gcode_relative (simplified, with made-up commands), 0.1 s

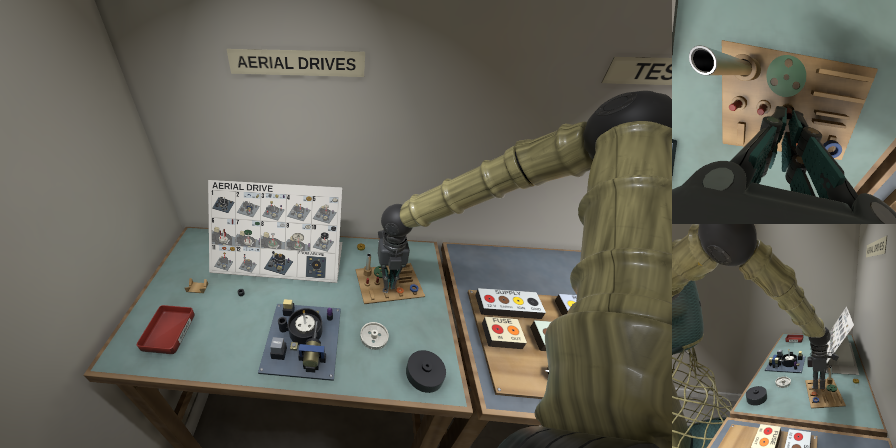R 649 -496 860, 0 0 -100, -45 -89 0, 7. Base. Head -28 39. Camera 126 -41 1634, 69 -36 -64, -46 -89 0

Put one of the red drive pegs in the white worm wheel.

G91 G1 X0.2 Y0.7 Z7.2 A0.0 B0.0 C0.0 S0.0
